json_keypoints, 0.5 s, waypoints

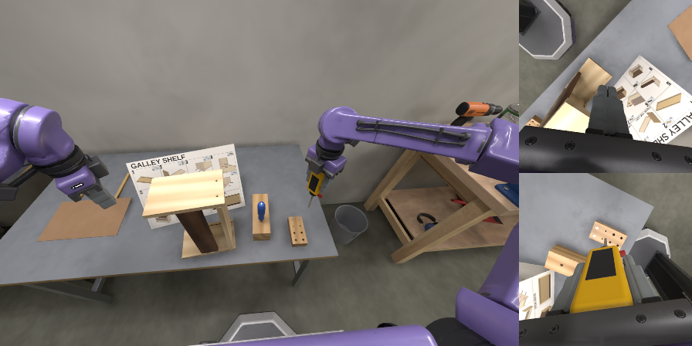R 482 -215 316, 0 -1 -100, -83 -56 1, 46. L 408 346 384, 1 0 -100, 80 60 0, 0. Base. Camera 129 -6 763, 67 -5 -74, -8 -100 0
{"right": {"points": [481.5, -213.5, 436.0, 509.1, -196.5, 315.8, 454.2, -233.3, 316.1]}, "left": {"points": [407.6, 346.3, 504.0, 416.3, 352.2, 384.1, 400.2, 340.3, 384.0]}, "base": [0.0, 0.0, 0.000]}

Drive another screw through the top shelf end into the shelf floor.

{"right": {"points": [504.1, -177.4, 340.9, 532.1, -173.1, 220.9, 476.9, -182.9, 220.8]}, "left": {"points": [408.1, 347.3, 504.0, 417.8, 354.1, 383.9, 397.7, 339.3, 384.0]}}
